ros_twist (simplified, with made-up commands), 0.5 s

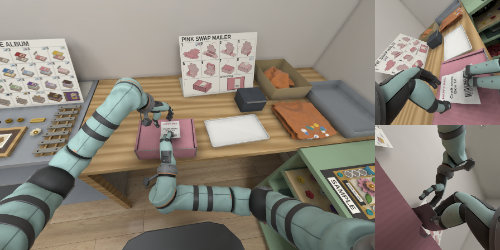R 467 1 881, 87 -24 -43, 45 2 89, 0, tips 12 36 104, 17 44 105, 4 44 105. L 533 19 897, -2 2 -100, -59 81 3, 42, tips 12 -12 104, 18 -66 105, 4 -66 105. Base. Head -8 43. Camera 147 -12 1348, 62 -10 -78, -14 -99 2

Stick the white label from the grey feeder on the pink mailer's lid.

right_twist: {linear: {x: -0.001, y: 0.001, z: -0.010}, angular: {x: 0.03, y: 0.22, z: 0.00}}
right_gripper: {position: 0.000}
right_thumb: {thumb_x: 0.000, thumb_y: 0.000, thumb_z: 0.000}
right_index: {index_x: 0.000, index_y: 0.000, index_z: 0.000}
right_middle: {middle_x: 0.000, middle_y: 0.000, middle_z: 0.000}
left_twist: {linear: {x: -0.004, y: -0.044, z: -0.062}, angular: {x: -0.07, y: -0.07, z: 0.00}}
left_gripper: {position: 0.042}
left_thumb: {thumb_x: 0.000, thumb_y: 0.000, thumb_z: 0.000}
left_index: {index_x: 0.000, index_y: 0.000, index_z: 0.000}
left_middle: {middle_x: 0.000, middle_y: 0.000, middle_z: 0.000}
cmd_vel: {linear: {x: 0.000, y: 0.000}, angular: {z: 0.000}}
head: {pan: 0.00, tilt: 0.00}
